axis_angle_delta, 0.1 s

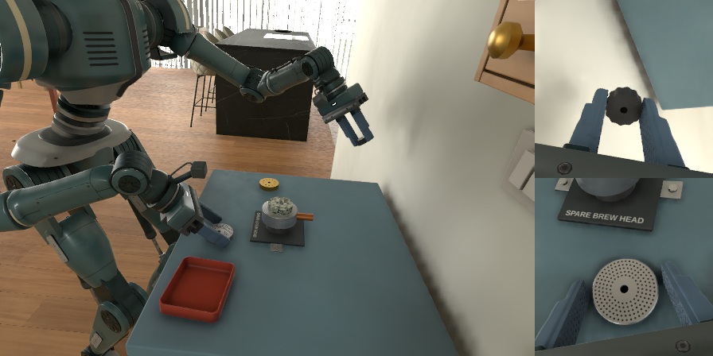R 424 -104 15, 53 48 -70, 68 -74 0, 70. L 636 212 157, 64 -1 -76, -71 38 -60, 31. Base. Camera 717 -585 431, -33 82 -46, 91 40 6

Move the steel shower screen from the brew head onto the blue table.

right position: 0.0 0.0 0.3
left position: 0.0 0.0 0.0; gripper: 2.6
base: 0.0 0.0 0.0
